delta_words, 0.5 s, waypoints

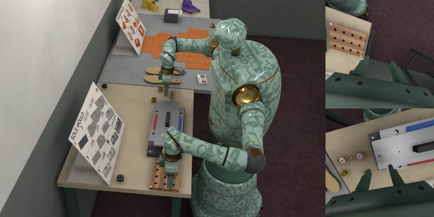R 60 1117 1602, 0 100 -1, -8 -1 -100, 48. L 66 1090 964, -1 100 -1, 0 -1 -100, 59. Base. Camera 1262, 2 61 79, 100 -4 0

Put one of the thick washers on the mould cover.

R left 3 down 64 away 72 tipaway 0 L right 0 tipaway 0 B500500500
